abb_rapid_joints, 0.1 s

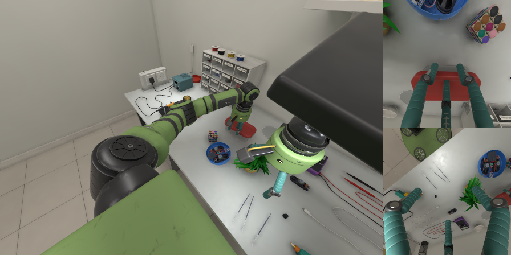R joints 99 7 -79 105 -78 99 -79, 345 55 247, 0 0 -100, 0 100 0, 102. L joints 62 37 -52 71 -119 100 -121, 568 287 77, 1 1 -100, -57 82 0, 44. Torso joints 674. Camera 98 63 583, 42 54 -73, 79 -61 0
T_ROB_R: MoveAbsJ [99.3,6.6,-79.1,105.4,-77.8,98.9,-79.4], vmax, fine, tool0;
T_ROB_R: g_MoveTo 101.9;
T_ROB_L: MoveAbsJ [62.1,36.8,-52.2,71.2,-118.7,100.1,-120.8], vmax, fine, tool0;
T_ROB_L: g_MoveTo 43.8;
Set_torso [673.9];

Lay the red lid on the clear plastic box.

T_ROB_R: MoveAbsJ [99.3,6.6,-79.1,105.3,-77.8,98.9,-79.5], vmax, fine, tool0;
T_ROB_L: MoveAbsJ [62.3,36.8,-52.2,71.3,-118.6,100.4,-120.7], vmax, fine, tool0;
T_ROB_L: g_MoveTo 43.9;
